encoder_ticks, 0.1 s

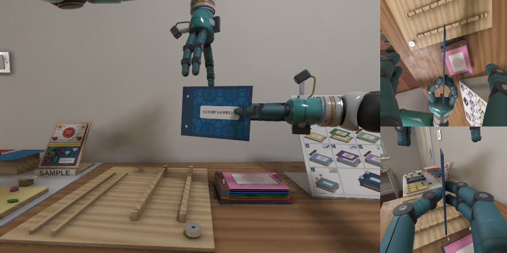R joints 90 2 -4 39 100 -77 12, 586 204 214, -21 98 0, 98 21 -4, 0, tips 0 -8 145, 12 7 147, -12 7 146. L joints 127 71 -78 72 -72 108 45, 565 297 299, -3 -2 -100, 98 22 -4, 126, tips 0 76 145, 12 -73 147, -12 -74 146. Torso joints 400. Base. Head 36 4. Camera 172 53 212, 81 58 -8, 58 -81 0
3070,2073,2000,2496,3190,1171,2190,0,0,-8,145,12,7,147,-12,7,146,3495,2854,1157,2866,1225,3272,2554,126,0,76,145,12,-73,147,-12,-74,146,400,0,0,2048,2452,2098

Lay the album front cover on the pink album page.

3071,2074,1996,2497,3191,1172,2370,0,0,4,139,12,-2,142,-12,-2,142,3496,2863,1160,2887,1215,3261,2552,126,0,75,145,12,-74,146,-12,-74,146,400,0,0,2048,2452,2098
